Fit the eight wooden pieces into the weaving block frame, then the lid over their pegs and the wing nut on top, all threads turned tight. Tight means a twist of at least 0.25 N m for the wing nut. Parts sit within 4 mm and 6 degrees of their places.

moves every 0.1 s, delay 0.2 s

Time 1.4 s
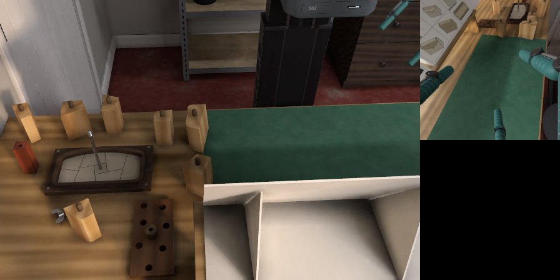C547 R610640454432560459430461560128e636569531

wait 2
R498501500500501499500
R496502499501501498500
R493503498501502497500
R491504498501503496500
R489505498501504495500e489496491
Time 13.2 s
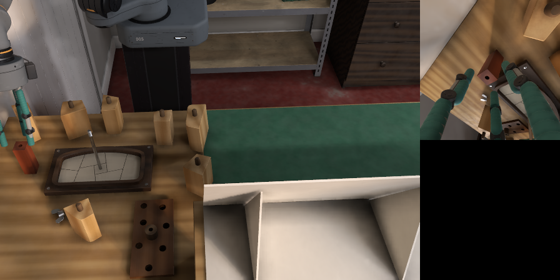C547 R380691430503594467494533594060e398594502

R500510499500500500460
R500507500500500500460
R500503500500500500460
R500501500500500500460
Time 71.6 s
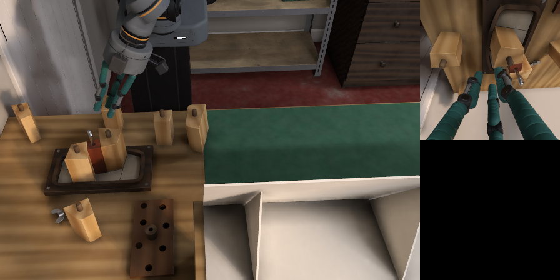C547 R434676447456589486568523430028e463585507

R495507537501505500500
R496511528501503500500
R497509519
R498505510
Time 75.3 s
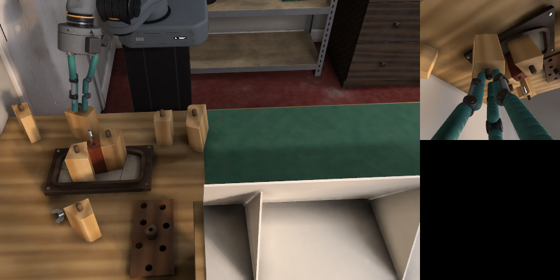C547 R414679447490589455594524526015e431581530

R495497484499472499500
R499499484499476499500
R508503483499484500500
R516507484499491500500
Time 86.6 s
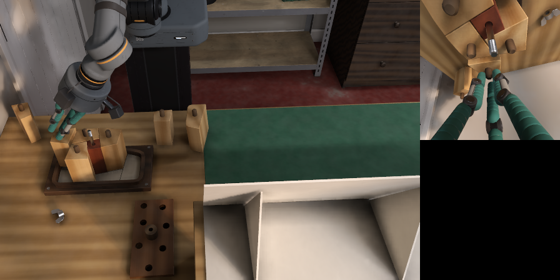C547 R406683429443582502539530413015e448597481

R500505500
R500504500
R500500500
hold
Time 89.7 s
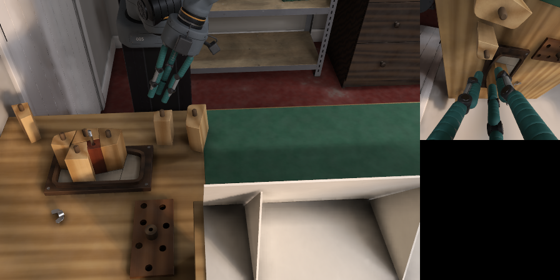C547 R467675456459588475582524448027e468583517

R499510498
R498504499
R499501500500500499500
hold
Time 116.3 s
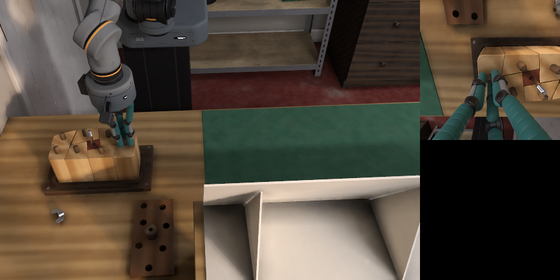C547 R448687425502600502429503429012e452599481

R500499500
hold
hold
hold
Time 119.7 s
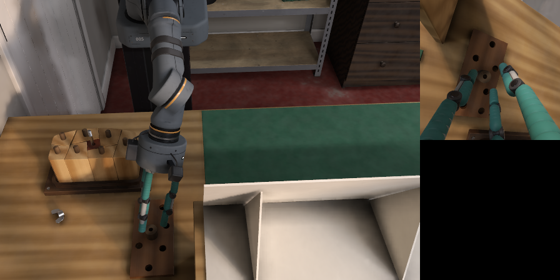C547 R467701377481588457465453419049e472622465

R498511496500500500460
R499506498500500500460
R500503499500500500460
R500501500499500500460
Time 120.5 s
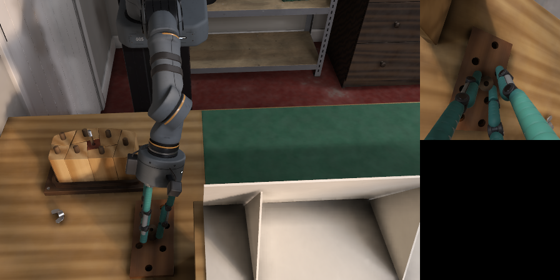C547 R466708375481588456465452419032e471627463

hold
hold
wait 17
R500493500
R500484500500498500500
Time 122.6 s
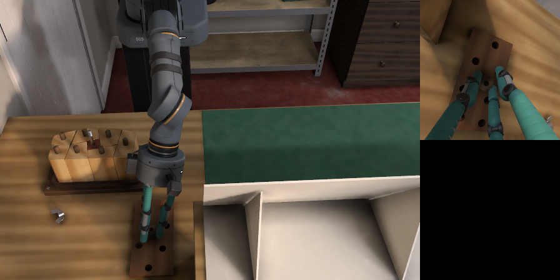C547 R466708375482588456465453419031e471627463

R501468499500490500500
R500456500500482500500
R499450502500475500500
R496451505501471500500
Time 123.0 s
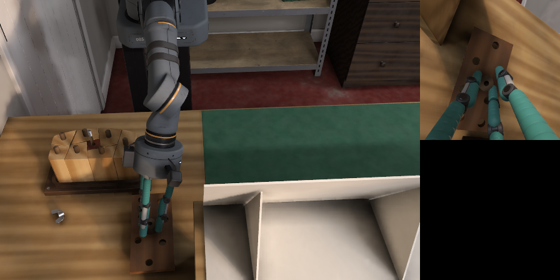C547 R466699375485588455474452416031e470623464

R490457512501470499500
R483465520501469499500
R475474529500469499500
R469480536501469499500
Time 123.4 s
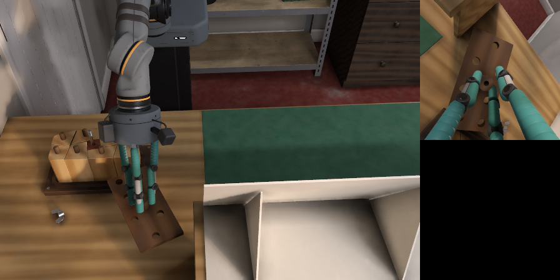C547 R463680378505588453510453412031e458609470

R466484540501470499500
R465486541501469499500
R465486542501469499500
R465486542502469499500
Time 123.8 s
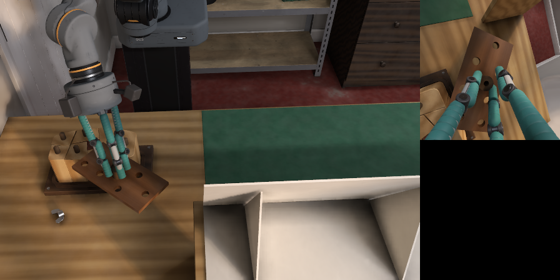C547 R450672393525588460547453426031e440598479

R466486541502470500500
R469489540501472500500
R478496538501480499500
R487503535501489499500
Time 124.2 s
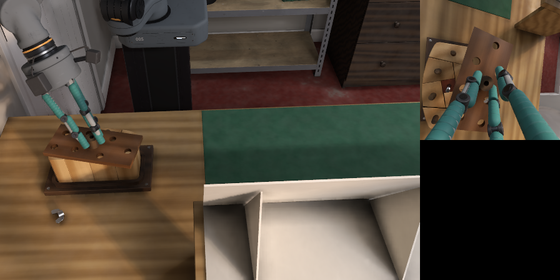C547 R435666410539588475575453453031e423596485

R495507527501495500500
R499506519
R499504510
hold
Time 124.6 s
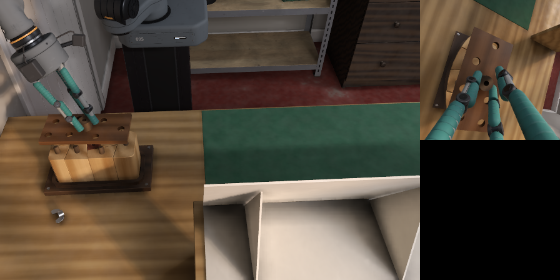C547 R429667423543588481581453465031e416593491

hold
R500500500
hold
hold
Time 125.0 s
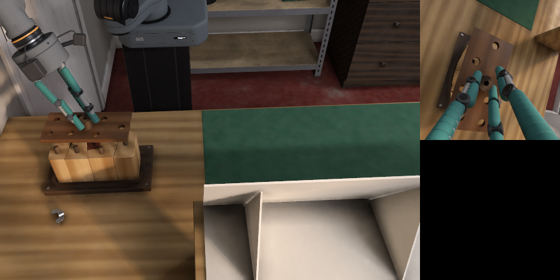C547 R429668424543588482581453465031e416592492

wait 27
R500501500502498499500
R500502500503497499500
hold
hold
hold
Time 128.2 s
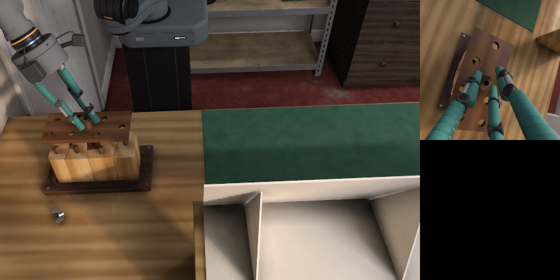C547 R429668424544588485581453465031e415594490

hold
hold
hold
hold
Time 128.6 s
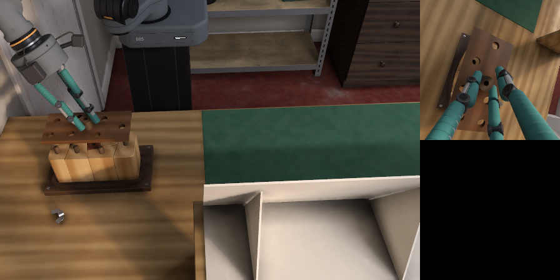C547 R429668424544588485581453465031e415594490

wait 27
R501500500
R501502499
R501504499
R500505500
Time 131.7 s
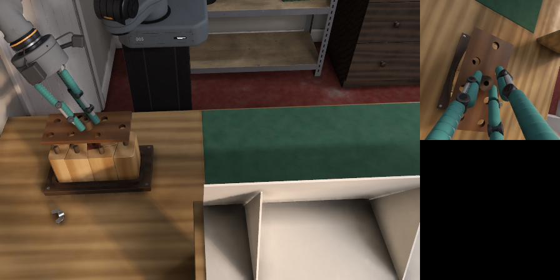C547 R429668424544588485581453465031e415594490

R500505500
R500505500
R500506500
R500506500
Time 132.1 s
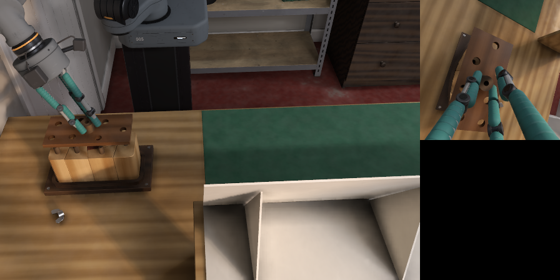C547 R429671424544588485581453465031e415594490

R500505500
R500505500
R500505500
R500505501
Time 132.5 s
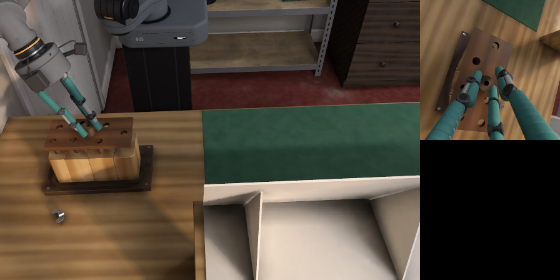C547 R429673424544588485581453465031e415595489

R500505500
R499506500
R499506500
R500506501
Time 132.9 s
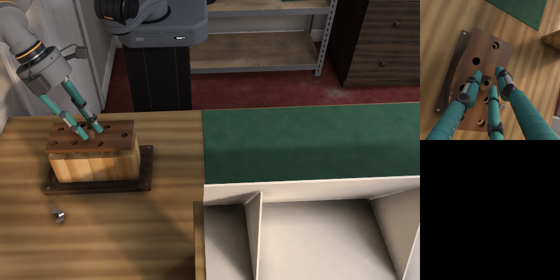C547 R429676424544588485581453466031e415595489

R500500499500500500500
R500500500
hold
R500500500
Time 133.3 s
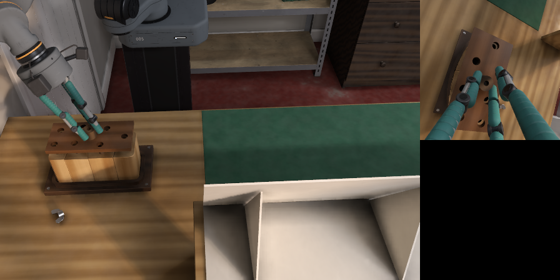C547 R429676424544588485581453466031e415595489

hold
hold
hold
hold
hold
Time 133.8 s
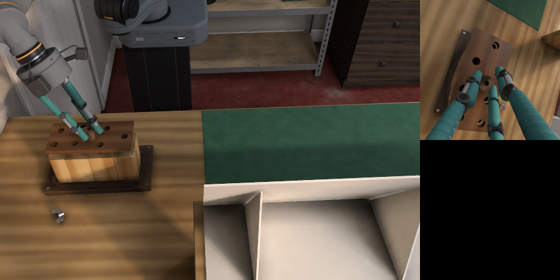C547 R429676424544588485581453466031e415595488

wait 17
R500497501
R500494501
R500495500501500500500
R500498500
hold
hold
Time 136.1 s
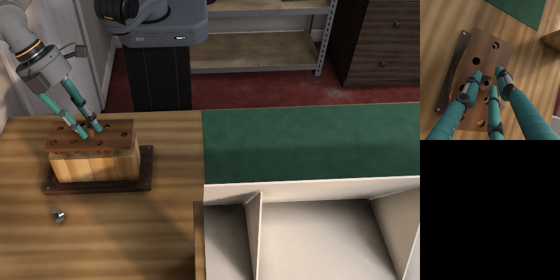C547 R429674424544588485581453465031e415595489

hold
hold
hold
R500500500
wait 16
R500501500
R500503500
R499505500
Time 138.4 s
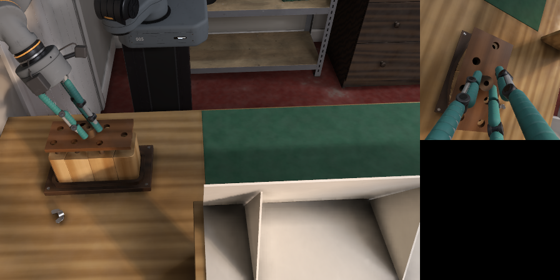C547 R429675424544588486581453465031e415595488

R499505500
R500505501
R500505501
R500505500
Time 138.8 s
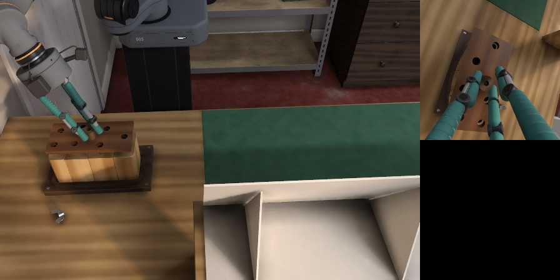C547 R429676424545588486581453465031e415596488

R500505500
R500505500
R500505500
R500505500
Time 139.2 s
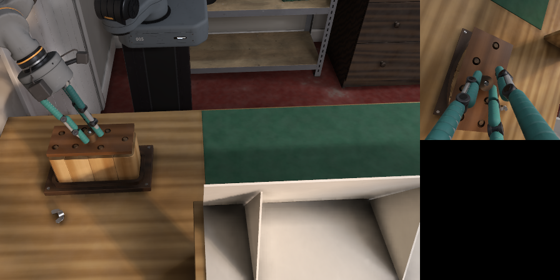C547 R429679424545588486581453465031e415596487

R500505500
hold
R499502500500500500500
hold
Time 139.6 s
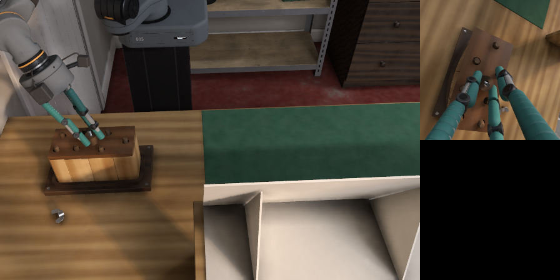C547 R429681424545588485581453465031e414596487

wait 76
R500500500
hold
hold
hold
R500500500500500500513
hold
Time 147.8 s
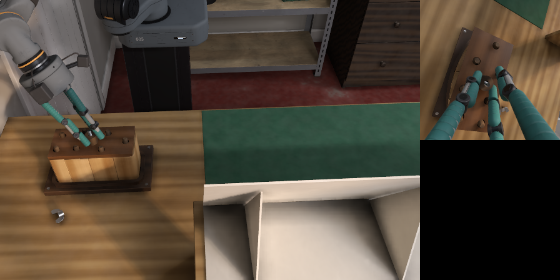C547 R429681424545588485581453465031e414596487

hold
hold
hold
hold
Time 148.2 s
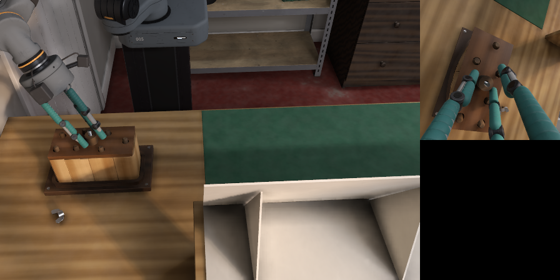C547 R429681424545588485581453465044e414596487

R499499500
R499494500
R498487501500499501500
R497479502498496502500
R496476499496493504497
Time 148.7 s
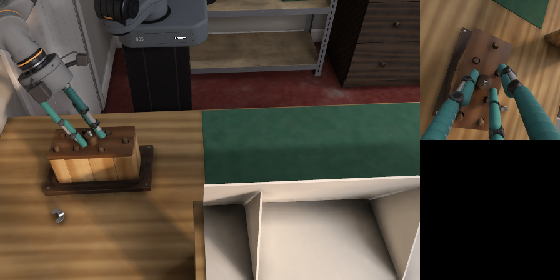C547 R429679424545588485581453465044e414596487

R493482494495488507500
R490490487493483510495
R485497480492480511500
R481500475492478512497
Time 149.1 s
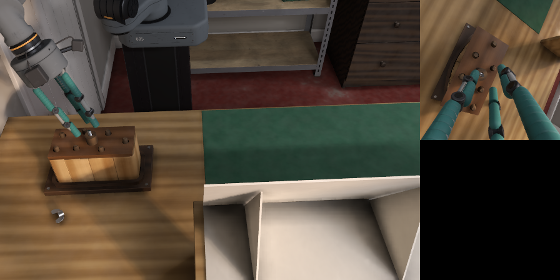C547 R426670423540591485589458480040e415595489

R479502474492477513500
R480503474493477513500
R482506476493477514500
R483510478494477514495
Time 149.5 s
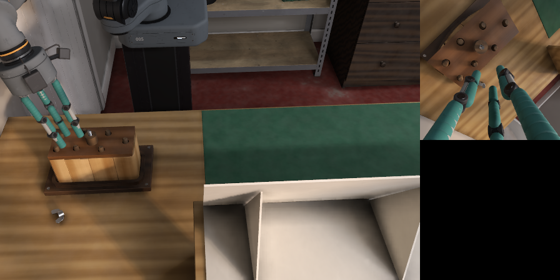C547 R419670412528595485595474516036e414601481

R485514480495476513500
R486518482496476513496
R487522484496476513500
R489524487497476514497
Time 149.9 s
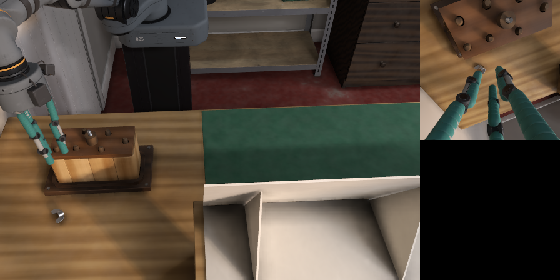C547 R412675403515598485586495550030e414612471

R490527489498476514500
R492530489499476513500
R492531489500476513500
R492530490500476513496
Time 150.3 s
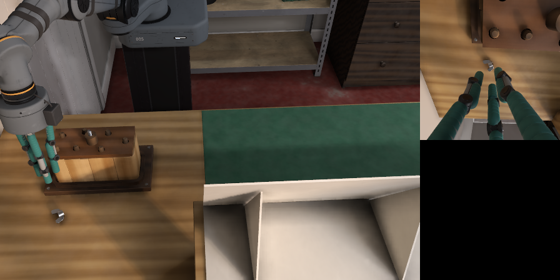C547 R408686397501599484562512578025e417617467

R493530491501479512500
R494528493501484509500
R497523495500491505500
R497515498
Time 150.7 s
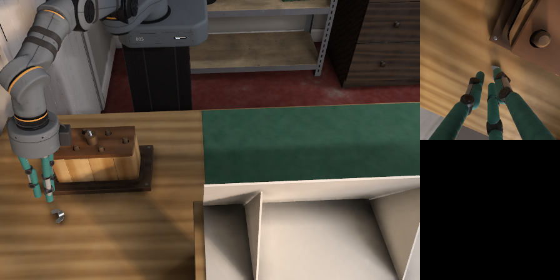C547 R404700393489598483530519593021e419622464

R499506499
hold
hold
hold
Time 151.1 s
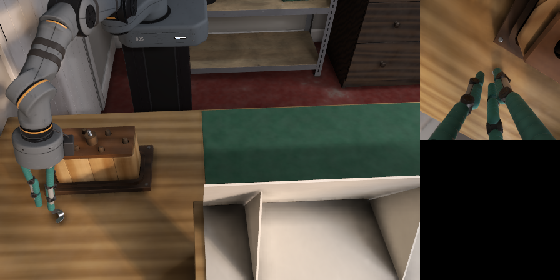C547 R404705392487598482525520595021e420625463

R499506500
R499512499
R499515498
R499514498
R499511499
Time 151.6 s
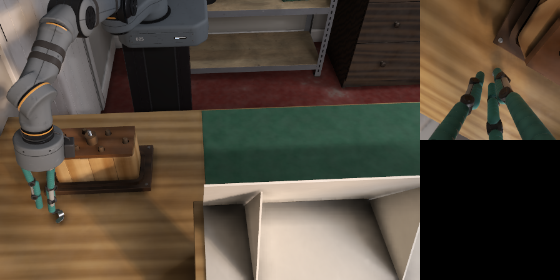C547 R403708392487598482525520595021e419626463

R500509500500500500479
R500506499
hold
hold
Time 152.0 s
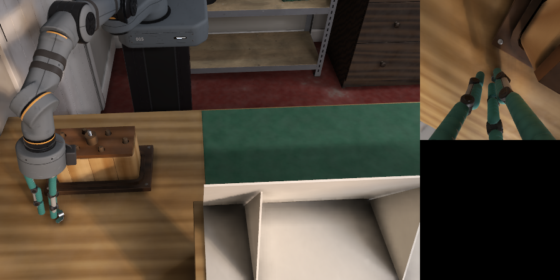C547 R403713392487598482525520595020e419629462

hold
R500494500
R500485501499500502500
R502472504495500508500
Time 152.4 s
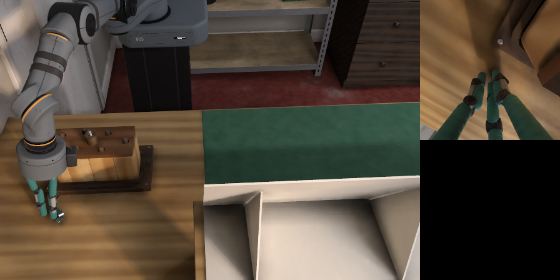C547 R403714391487598482525520595015e419629462

R504463507491500514500
R506455510488500520500e522455533
R507453512486500523500
R508453512486500524500
